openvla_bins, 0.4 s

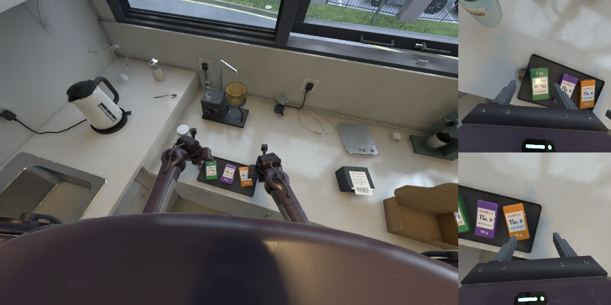R 136 110 790, 0 34 94, 100 -2 1, 76. L -125 34 816, 12 28 95, 99 -2 -12, 76. Base. Camera 839, 0 -50 -87

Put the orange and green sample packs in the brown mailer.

91 124 151 144 120 114 176 150 156 144 131 93 111 176 128 128 128
